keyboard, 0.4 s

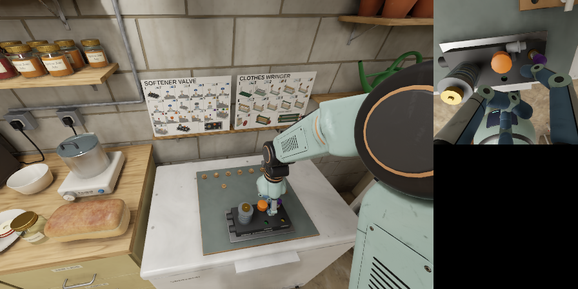R 187 570 360, 5 100 1, 89 -4 -45, 47, tips 0 28 103, 30 17 147, -29 17 147. Base. Camera 704, 0 63 78, 100 0 0

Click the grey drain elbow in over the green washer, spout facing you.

> f4 w11 k1 q16 l1 thumb 0 1 0
